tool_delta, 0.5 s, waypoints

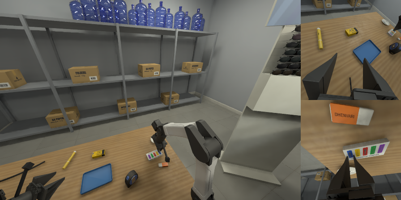R 66 649 496, -15 93 33, -91 0 -42, 15. L -464 564 285, 37 58 73, 92 -11 -38, 75. Camera 677, 0 43 90, 100 0 0

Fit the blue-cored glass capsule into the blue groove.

R506499485500505498520 L500500500
